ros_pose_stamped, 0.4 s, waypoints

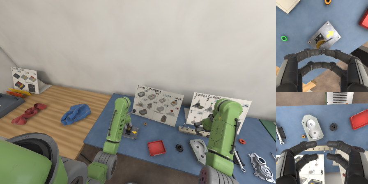R 486 -307 230, 0 0 -100, 0 100 0, 22, tips 18 -19 131, 18 19 130, -18 19 130, -18 -19 131. L 474 207 132, 0 0 -100, -70 -71 0, 8, tips 18 12 130, 18 -11 130, -18 -6 129, -18 5 129. Base. Camera 114 20 838, 72 18 -67, 24 -97 0
right_pose: {position: {x: 0.4862, y: -0.3066, z: 0.2299}, orientation: {x: 0.000, y: -1.000, z: 0.000, w: 0.001}}
right_gripper: {position: 0.0220}
right_thumb: {thumb_x: 0.0184, thumb_y: -0.0192, thumb_z: 0.1308}
right_index: {index_x: 0.0184, index_y: 0.0188, index_z: 0.1305}
right_middle: {middle_x: -0.0184, middle_y: 0.0188, middle_z: 0.1305}
right_ring: {ring_x: -0.0184, ring_y: -0.0190, ring_z: 0.1305}
left_pose: {position: {x: 0.4735, y: 0.2073, z: 0.1321}, orientation: {x: -0.925, y: 0.380, z: -0.001, w: 0.002}}
left_gripper: {position: 0.0076}
left_thumb: {thumb_x: 0.0181, thumb_y: 0.0124, thumb_z: 0.1297}
left_index: {index_x: 0.0184, index_y: -0.0113, index_z: 0.1297}
left_middle: {middle_x: -0.0184, middle_y: -0.0065, middle_z: 0.1289}
left_ring: {ring_x: -0.0184, ring_y: 0.0055, ring_z: 0.1292}
base: {forward: 0.0000, left: 0.0000, turn_left: 0.000}

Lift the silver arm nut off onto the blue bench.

right_pose: {position: {x: 0.4856, y: -0.3070, z: 0.2299}, orientation: {x: 0.000, y: -1.000, z: 0.000, w: 0.001}}
right_thumb: {thumb_x: 0.0184, thumb_y: -0.0196, thumb_z: 0.1310}
right_index: {index_x: 0.0184, index_y: 0.0188, index_z: 0.1304}
right_middle: {middle_x: -0.0184, middle_y: 0.0188, middle_z: 0.1304}
right_ring: {ring_x: -0.0184, ring_y: -0.0193, ring_z: 0.1304}
left_pose: {position: {x: 0.4736, y: 0.2069, z: 0.1427}, orientation: {x: -0.925, y: 0.379, z: -0.001, w: 0.000}}
left_gripper: {position: 0.0000}
left_thumb: {thumb_x: 0.0182, thumb_y: 0.0068, thumb_z: 0.1265}
left_index: {index_x: 0.0184, index_y: -0.0042, index_z: 0.1267}
left_middle: {middle_x: -0.0184, middle_y: 0.0006, middle_z: 0.1248}
left_ring: {ring_x: -0.0184, ring_y: -0.0014, ring_z: 0.1251}
base: {forward: 0.0001, left: -0.0001, turn_left: 0.000}
